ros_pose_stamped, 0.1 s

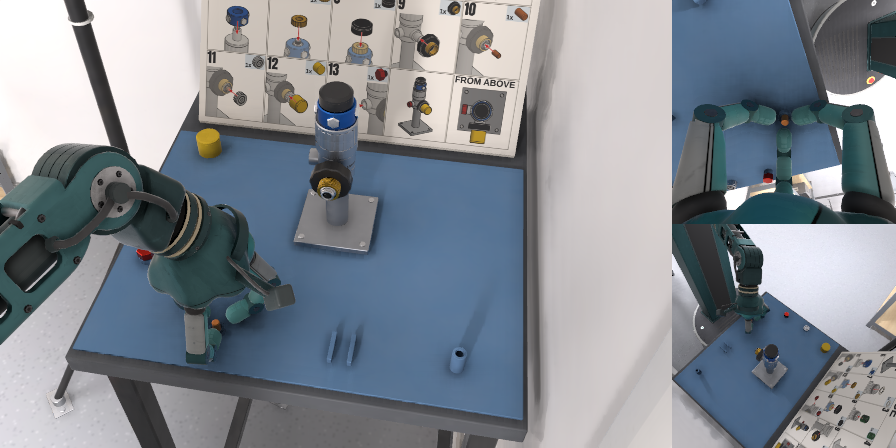R 382 -140 8, 0 0 -100, -63 78 0, 21, tips 0 -19 137, 16 10 136, -16 9 137. Base. Camera 14 -358 613, 65 16 -74, 23 -97 -1
pose: {position: {x: 0.3824, y: -0.1403, z: 0.0076}, orientation: {x: -0.332, y: 0.943, z: 0.001, w: 0.002}}
gripper: {position: 0.0213}
thumb: {thumb_x: 0.0000, thumb_y: -0.0194, thumb_z: 0.1367}
index: {index_x: 0.0165, index_y: 0.0095, index_z: 0.1365}
middle: {middle_x: -0.0160, middle_y: 0.0092, middle_z: 0.1365}
base: {forward: 0.0000, left: 0.0000, turn_left: 0.000}

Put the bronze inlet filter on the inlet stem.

pose: {position: {x: 0.3825, y: -0.1404, z: 0.0052}, orientation: {x: -0.332, y: 0.943, z: 0.000, w: 0.003}}
gripper: {position: 0.0185}
thumb: {thumb_x: 0.0000, thumb_y: -0.0180, thumb_z: 0.1367}
index: {index_x: 0.0150, index_y: 0.0083, index_z: 0.1365}
middle: {middle_x: -0.0142, middle_y: 0.0087, middle_z: 0.1360}
base: {forward: -0.0001, left: 0.0000, turn_left: 0.000}
